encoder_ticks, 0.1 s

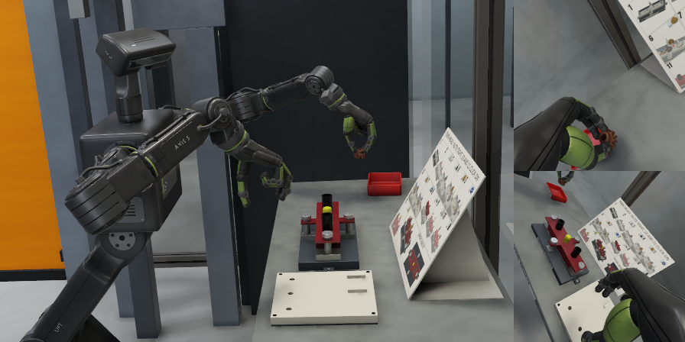R joints 129 80 -98 130 101 -74 23, 360 -249 221, 1 0 -100, 86 51 1, 63, tips 15 8 124, 24 86 125, 6 86 126, -10 40 66, -21 39 59. L joints 88 55 -69 91 68 -80 35, 578 310 170, -1 0 -100, -100 -2 1, 11, tips 15 -35 124, 24 -62 125, 7 -59 124, -10 -43 56, -22 -42 51. Torso joints 391. Base. Camera 525 -1689 703, -12 95 -28, 99 10 -7
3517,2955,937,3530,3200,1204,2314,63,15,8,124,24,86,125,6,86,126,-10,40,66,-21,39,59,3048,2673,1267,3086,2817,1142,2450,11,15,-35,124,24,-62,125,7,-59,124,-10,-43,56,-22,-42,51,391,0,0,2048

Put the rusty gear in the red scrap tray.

3518,2955,938,3530,3201,1203,2314,63,15,8,125,24,86,125,6,86,126,-10,40,66,-21,40,59,3057,2670,1259,2994,2794,1153,2434,0,16,-46,120,23,-55,123,6,-56,123,-10,-44,56,-21,-41,52,391,0,0,2048
